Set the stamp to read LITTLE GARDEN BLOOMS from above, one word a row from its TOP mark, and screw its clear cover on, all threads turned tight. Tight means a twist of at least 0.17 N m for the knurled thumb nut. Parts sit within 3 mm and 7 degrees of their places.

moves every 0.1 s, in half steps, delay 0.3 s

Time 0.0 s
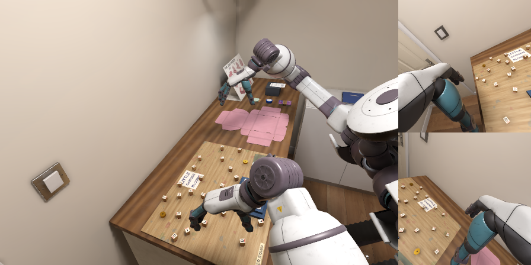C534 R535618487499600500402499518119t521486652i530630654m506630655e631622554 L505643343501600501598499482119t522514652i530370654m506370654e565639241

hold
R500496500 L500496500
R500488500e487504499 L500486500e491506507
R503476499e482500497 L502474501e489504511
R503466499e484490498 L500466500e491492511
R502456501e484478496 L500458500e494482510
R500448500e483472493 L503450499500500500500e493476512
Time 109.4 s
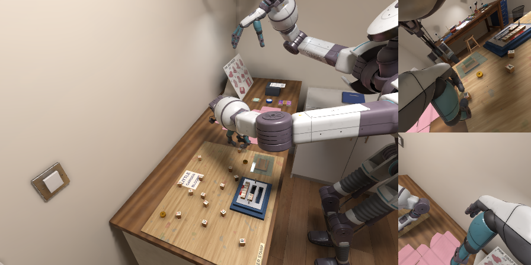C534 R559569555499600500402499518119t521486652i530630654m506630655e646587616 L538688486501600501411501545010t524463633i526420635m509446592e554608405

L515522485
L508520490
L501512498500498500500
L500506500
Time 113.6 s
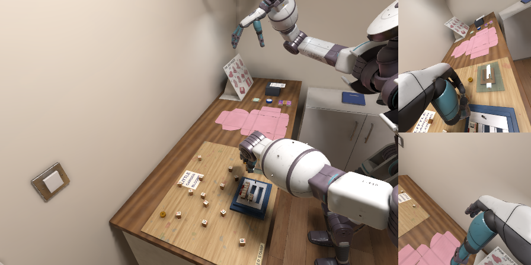C534 R559569555499600500402499518119t521486652i530630654m506630655e647587616 L541676430499600506523506403003t524459634i527427636m509444579e600596305

L499504445501434503500
L499506444503432503500
L499508444502432505500
L499516454500444504500
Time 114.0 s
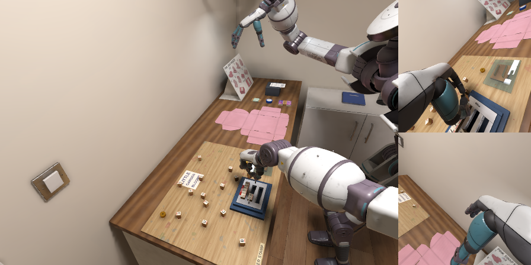C534 R559569555499600500402499518119t521486652i530630654m506630655e646587616 L541676419496600506565507425003t524459634i527427636m509444579e614601297

L500522470499460502500
L500518485498478499500
hold
hold
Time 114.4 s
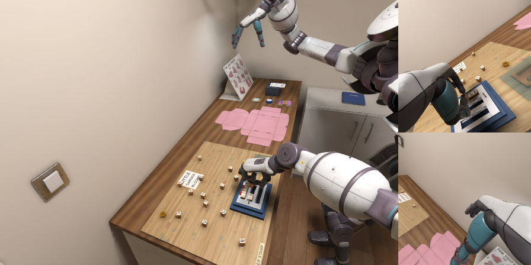C534 R559569555499600500402499518119t521486652i530630654m506630655e646587616 L541678408492600505591509460003t524459634i527427636m509444579e619603294

L500502500
hold
L500500500499500502500
L500502500
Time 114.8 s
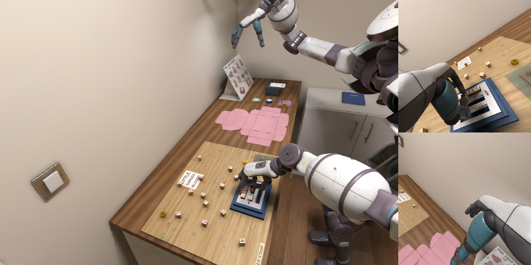C534 R559569555499600500402499518119t521486652i530630654m506630655e646587616 L541680407492600504594509466003t524459634i527427636m509444579e619603294

L503508499498500504500
L503514499498500506500
L503518499
L502520501
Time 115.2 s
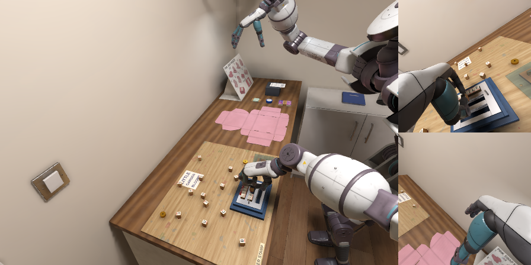C534 R559569555499600500402499518119t521486652i530630654m506630655e646587616 L541680406491600503594510466003t524459634i527427636m509444579e619604294

L500518500
L500514500
L500508500
L501504498
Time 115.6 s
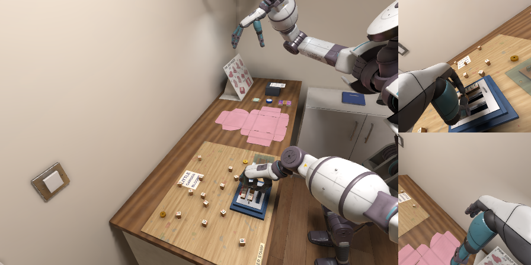C534 R559569555499600500402499518119t521486652i530630654m506630655e646587616 L541684406489599502593511466003t524459634i527427636m509444579e619605294

L501502498497500497500
L501502498495500491500
L497502501495500487500e478490511
L497502501495500487500
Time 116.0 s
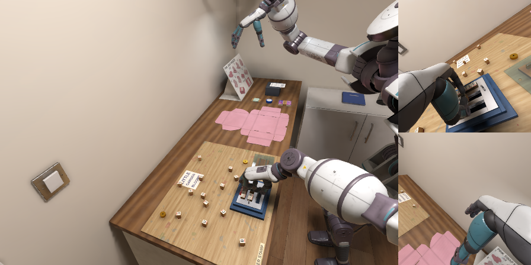C534 R559569555499600500402499518119t521486652i530630654m506630655e646587616 L541686406489599502593511466003t524459634i527427636m509444579e618606295

L499502502497500492500
L498504499
L498504495504500502500
L497502492505500504500
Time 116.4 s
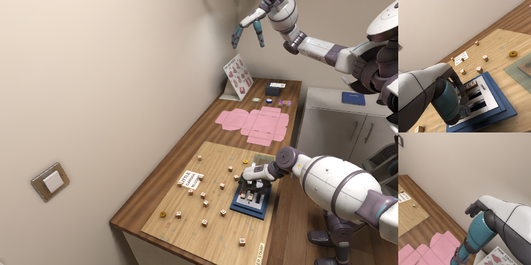C534 R559569555499600500402499518119t521486652i530630654m506630655e646587616 L541686406498600499594502466003t524459634i527427636m509444579e614604297

hold
hold
hold
hold
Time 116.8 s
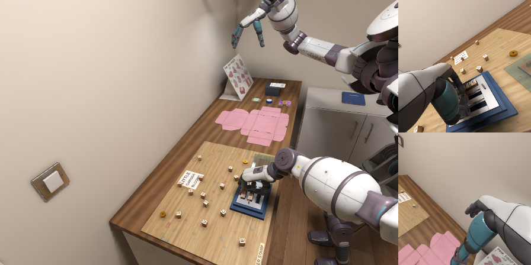C534 R559569555499600500402499518119t521486652i530630654m506630655e646587616 L541687405496600500594504466003t524459634i527427636m509444579e616604296

L503500499t501493497i501506497
Lt500497499i500503499
L505498498t500501500i500499500
L505494498
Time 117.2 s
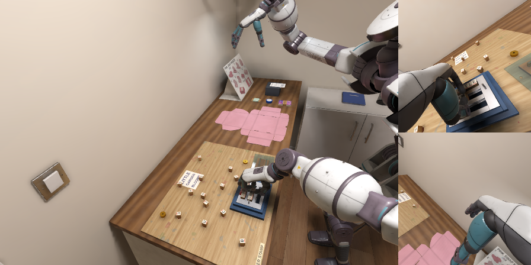C534 R559569555499600500402499518119t521486652i530630654m506630655e646587616 L541687405496600501594504466003t524459634i527427636m509444579e616604296

L505480498t500502500
L497466507500502500500t500502500i500499499
L466470540501516498500t500504500i499496500m500501505
L432484576499532497500t500503500m500500507
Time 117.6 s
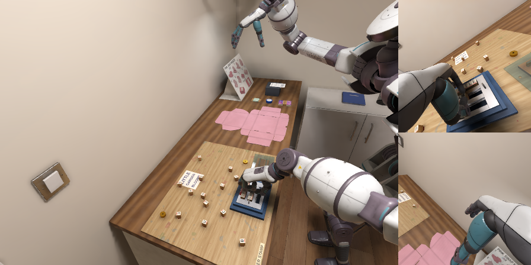C534 R559569555499600500402499518119t521486652i530630654m506630655e646587616 L541686405496600501594504466004t524459634i526425636m509444579e617604295

L412494598499540497500m500500507e400500565
L411498602499542497500m500500507e398496575
L413498601500540500500m500501506e405498580
L416498600500540500500m499501505e409500586
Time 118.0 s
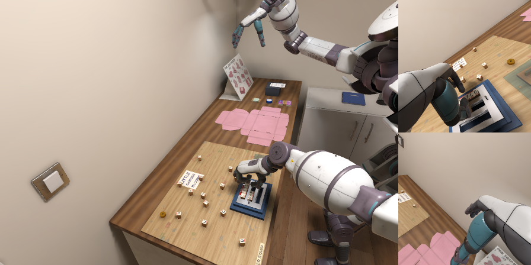C534 R560569554499600500402499518119t521486652i530630654m506630655e646587616 L532681416497600501587503451009t524463634i526422636m509445584e603604304

L417496598500542500500m499500503e412496594
L417502598501542498500e416500600
L413502601501540498500m500500501e421508608
L413504601500540500500e429520616
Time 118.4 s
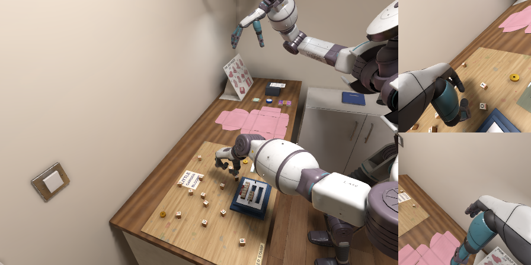C534 R559569555499600500402499518119t521486652i530630654m506630655e646587616 L513680438499600501568501427009t524463634i526421636m509446591e582603323

L417510598500540500500e437530623
L428522587500536500500e448540621
L452534558501524503500e469538587
L475534529501512503500
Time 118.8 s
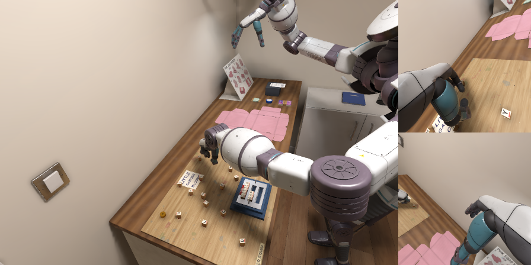C534 R559569555499600500402499518119t521486652i530630654m506630655e646587616 L493681459501600501543500409009t524463634i526421636m508446592e565607349

L491522505
hold
hold
hold
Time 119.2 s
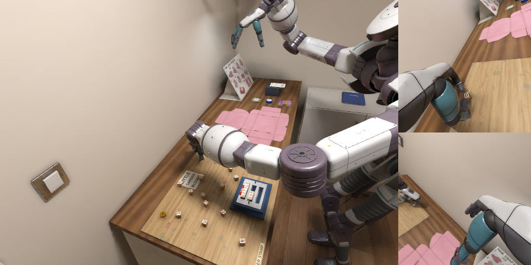C534 R559569555499600500402499518119t521486652i530630654m506630655e647587616 L484688470501600501528500404009t524463634i526421636m508446593e561613362

hold
hold
L501512513i500499500
L502520522
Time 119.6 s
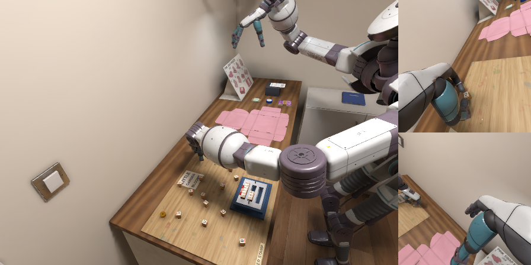C534 R559569555499600500402499518119t521486652i530630654m506630655e647587616 L484688470501600501528501404009t524463634i526421636m508446593e561613362

L501522518i500499499
L499514508
L499508502
hold
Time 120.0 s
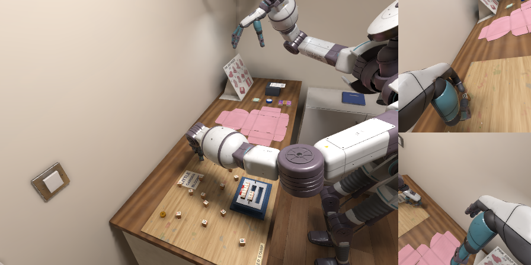C534 R559569555499600500402499518119t521486652i530630654m506630655e647587616 L484691473501600501528501404010t524463634i526420636m508446593e560615365

hold
hold
Lt500498499i500501500
Lt500495499i500505500
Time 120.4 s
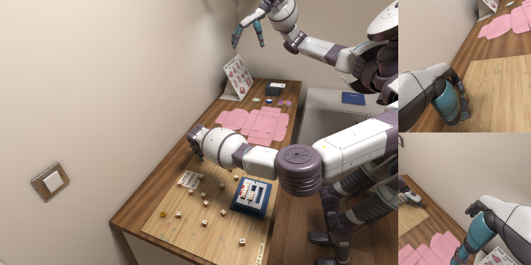C534 R559569555499600500402499518119t521486652i530630654m506630655e647587616 L484692473501600501528501404010t524463634i526420635m508446593e560616365

Lt500495500
Li500505500
Li500505500
Lt500498500i500505500
Lt500501499i500501499
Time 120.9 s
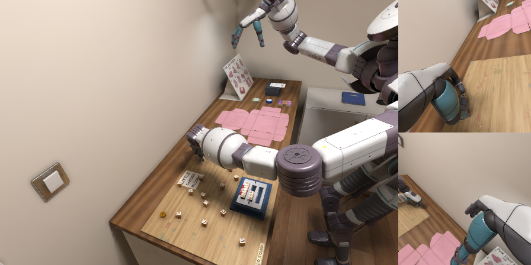C534 R559569555499600500402499518119t521486652i530630654m506630655e647587616 L484692473501600501528501404004t524459633i526424635m508446593e560616365

Lt501498498i501502498m500500498
Lt501495497i501505497m500501496
Lt501494497
L500496500t501493497i501507497m500500496
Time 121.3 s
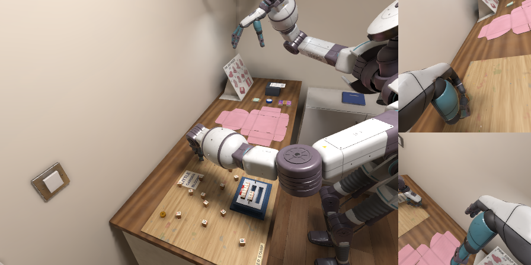C534 R559569555499600500402499518119t521486652i530630654m506630655e647587616 L484692473501600501528501404003t524459633i527426635m508446593e560616365

L500484500m500500496
L501466498m500500496
L507444492500496500500m500500496e500464478
L517434481500492500500e506452459
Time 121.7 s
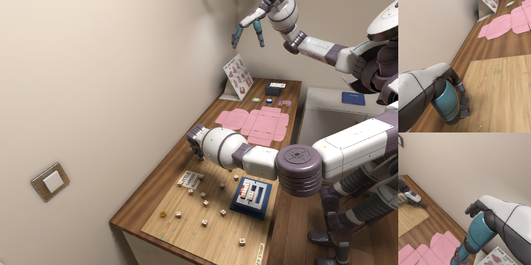C534 R559569555499600500402499518119t521486652i530630654m506630655e647587616 L484692473501600501528501404002t524459633i527426635m508446588e560615365

L540442456502482501500m501500496
L561460430502472501500
L575480412504466502500m500499497
L582494406504462502500e566472382
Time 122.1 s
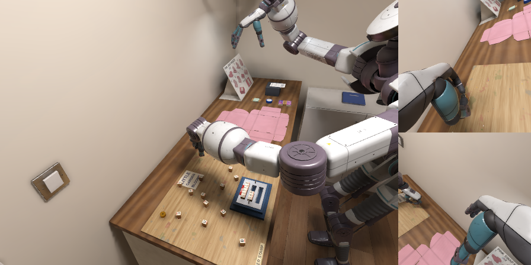C534 R559569555499600500402499518119t521486652i530630654m506630655e646587616 L487680470500600501533501405002t524459633i527426635m508446583e562606355

L584502405504460502500e572480389
L581500408504460502500m500499498
L583504409503462499500
L581500408502462501500
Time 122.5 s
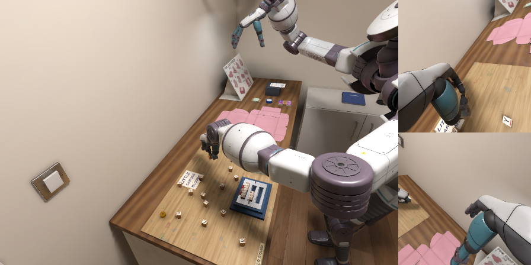C534 R559569554499600500402499518119t521486652i530630654m506630655e646587616 L504676452498600503556504417003t524459633i527426635m509445580e577600329

L582500406502460501500
L584502407502460501500e592502423
L583506409501462503500e593498430
L576512414501464503500e589500441
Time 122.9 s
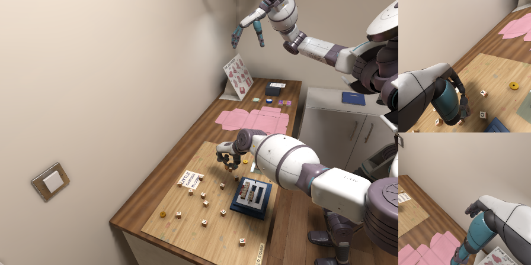C534 R559569555499600500402499518119t521486652i530630654m506630655e646587616 L522676432495600505578507437003t524459633i527426635m509445578e596602309

L556522437500472500500
L530526463498484499500
L511520485
L501508498498498499500
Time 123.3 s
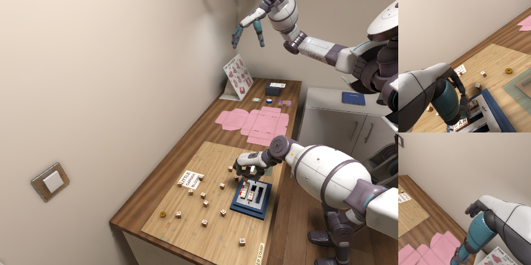C534 R559569555499600500402499518119t521486652i530630654m506630655e647587616 L540677413491600505592510461003t524459633i527426635m509445578e615602296

L497502501
hold
hold
L503506499
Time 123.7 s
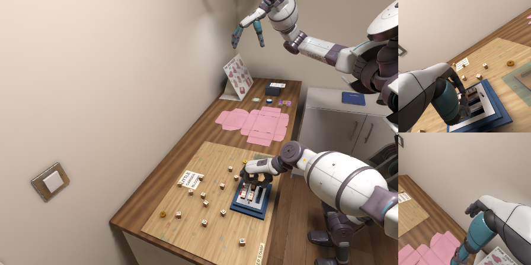C534 R559569555499600500402499518119t521486652i530630654m506630655e647587616 L542680410491600504594510466003t524459633i527426635m509445578e616603295

L503514499502500501500
L500518500
L500520500
L500518500
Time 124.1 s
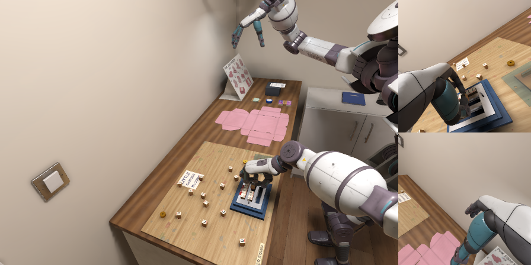C534 R559569555499600500402499518119t521486652i530630654m506630655e647587616 L543681410491600504594509466003t524459633i527426635m509445578e616603295

L500514500
L500508500
L500506500
L502504501499498497500
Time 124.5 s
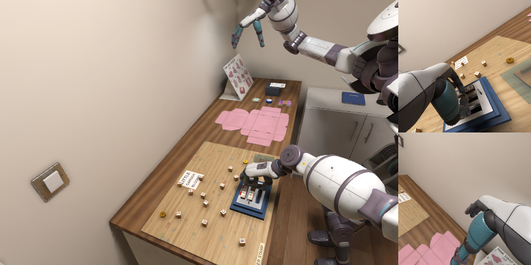C534 R559569555499600500402499518119t521486652i530630654m506630655e647587616 L543685410491600504594510466003t524459633i527426635m509445578e616605296

L502502501497498492500
L498500499494500489500
L496502500493500486500
L497504501496500490500
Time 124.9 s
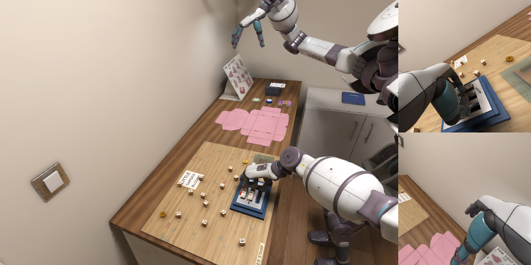C534 R559569555499600500402499518119t521486652i530630654m506630655e647587616 L543686410493600504594508467003t524459633i527426635m509445578e615605296

L500502500
L498502495502500501500
L497502492505500504500
hold
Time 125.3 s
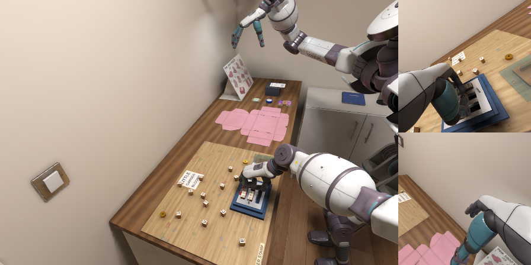C534 R559569555499600500402499518119t521486652i530630654m506630655e647587616 L543687410500600500594500466003t524459633i527426635m509445578e612605298

hold
L500502500
hold
hold
